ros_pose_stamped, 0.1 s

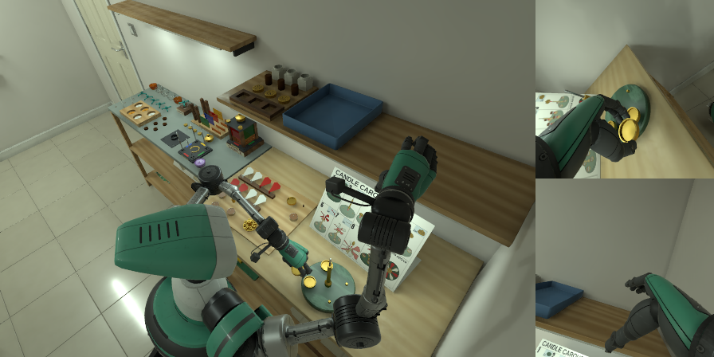R 465 -303 676, 63 44 -64, 73 -5 68, 96, tips 15 -12 123, 21 106 124, 4 106 125, -13 107 122, -28 104 102. L 373 -89 92, 18 4 -98, -17 98 1, 39, tips 15 -19 124, 24 -73 126, 6 -73 125, -10 -42 56, -22 -42 51. Base. Camera -23 -514 1133, 43 58 -70, 75 -66 -9
right_pose: {position: {x: 0.4648, y: -0.3027, z: 0.6765}, orientation: {x: 0.594, y: 0.683, z: 0.412, w: 0.102}}
right_gripper: {position: 0.0960}
right_thumb: {thumb_x: 0.0150, thumb_y: -0.0120, thumb_z: 0.1231}
right_index: {index_x: 0.0211, index_y: 0.1057, index_z: 0.1242}
right_middle: {middle_x: 0.0040, middle_y: 0.1064, middle_z: 0.1253}
right_ring: {ring_x: -0.0125, ring_y: 0.1067, ring_z: 0.1216}
right_little: {little_x: -0.0282, little_y: 0.1044, little_z: 0.1022}
left_pose: {position: {x: 0.3726, y: -0.0894, z: 0.0918}, orientation: {x: -0.086, y: 0.992, z: 0.012, w: 0.091}}
left_gripper: {position: 0.0387}
left_thumb: {thumb_x: 0.0149, thumb_y: -0.0194, thumb_z: 0.1242}
left_index: {index_x: 0.0238, index_y: -0.0730, index_z: 0.1257}
left_middle: {middle_x: 0.0058, middle_y: -0.0732, middle_z: 0.1249}
left_ring: {ring_x: -0.0101, ring_y: -0.0423, ring_z: 0.0561}
left_little: {little_x: -0.0218, little_y: -0.0418, little_z: 0.0511}
base: {forward: 0.0000, left: 0.0000, turn_left: 0.000}

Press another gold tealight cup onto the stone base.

right_pose: {position: {x: 0.4650, y: -0.3029, z: 0.6762}, orientation: {x: 0.594, y: 0.683, z: 0.412, w: 0.102}}
right_index: {index_x: 0.0211, index_y: 0.1056, index_z: 0.1243}
right_middle: {middle_x: 0.0039, middle_y: 0.1063, middle_z: 0.1253}
right_ring: {ring_x: -0.0126, ring_y: 0.1067, ring_z: 0.1216}
left_pose: {position: {x: 0.3629, y: -0.1488, z: 0.0894}, orientation: {x: -0.039, y: 0.995, z: 0.003, w: 0.092}}
left_gripper: {position: 0.0241}
left_thumb: {thumb_x: 0.0160, thumb_y: -0.0358, thumb_z: 0.1210}
left_index: {index_x: 0.0227, index_y: -0.0638, index_z: 0.1241}
left_middle: {middle_x: 0.0061, middle_y: -0.0640, middle_z: 0.1227}
left_ring: {ring_x: -0.0105, ring_y: -0.0418, ring_z: 0.0566}
left_little: {little_x: -0.0211, little_y: -0.0410, little_z: 0.0517}
base: {forward: 0.0000, left: -0.0001, turn_left: 0.000}
